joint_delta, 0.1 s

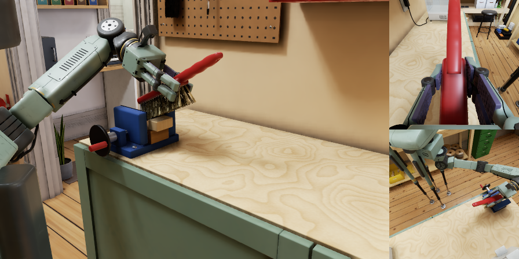R joints -17 82 52 70 44 103 61, 669 -277 164, -65 -65 -40, -71 71 0, 35. Torso joints 582. Camera -105 -267 325, 95 -6 -32, -6 -100 -1

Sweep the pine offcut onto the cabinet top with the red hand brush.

R501490502536500472481490
